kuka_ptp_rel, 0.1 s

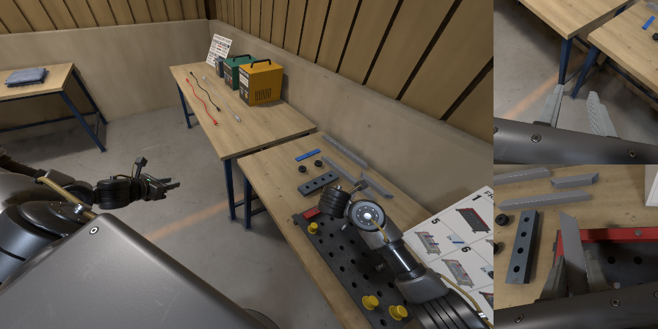R joints 43 8 -55 89 -37 -97 -72, 624 -80 143, 66 -26 -70, -37 -93 0, 25. L joints 23 98 -91 132 34 -29 -108, 365 500 183, 79 0 -62, 0 -100 0, 34. Torso joints 830. Base. Camera 121 40 728, 61 35 -72, 50 -87 0

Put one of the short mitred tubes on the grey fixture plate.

R: PTP_REL {A1 0.05, A2 -1.75, A3 -1.26, A4 -2.18, A5 1.78, A6 -2.31, A7 2.51}
R: GRIP(0.4)
